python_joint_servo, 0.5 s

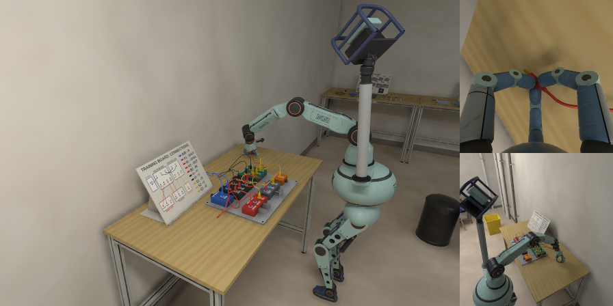R joints -9 59 64 -44 55 -69, 658 -29 855, 16 -54 -83, -23 80 -56, 8, tips 0 -11 130, 12 5 132, -12 5 132. Torso joints 290. Base. Camera -214 1653 1661, 49 -78 -39, -85 -53 0
arm.servo_j([-0.162, 1.034, 1.109, -0.770, 0.961, -1.208])
arm.gripper.move(0.008)
arm.move_thumb(0.000, -0.011, 0.130)
arm.move_index(0.012, 0.005, 0.132)
arm.move_middle(-0.012, 0.005, 0.132)
torso.move(0.290)
base.move(0.000, 0.000, 0.000)

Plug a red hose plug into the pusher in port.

arm.servo_j([-0.163, 0.980, 1.125, -0.752, 0.991, -1.239])
arm.gripper.move(0.000)
arm.move_index(0.003, 0.005, 0.127)
arm.move_middle(-0.004, 0.004, 0.127)
